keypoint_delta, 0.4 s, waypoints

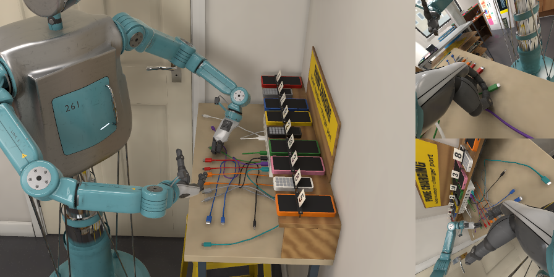R -43 871 1152, 8 -21 98, 58 80 12, 96, tips 15 -12 123, 21 106 124, 4 106 125. L 39 1076 1500, -16 98 7, 37 0 93, 0, tips 17 -37 106, 20 -52 108, 6 -45 63. Base. Camera 1072, 0 56 83, 100 0 0

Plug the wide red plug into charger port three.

R500500500t500500500 L500500500501500504498500496t500505500i499491499m500499508 B500500500
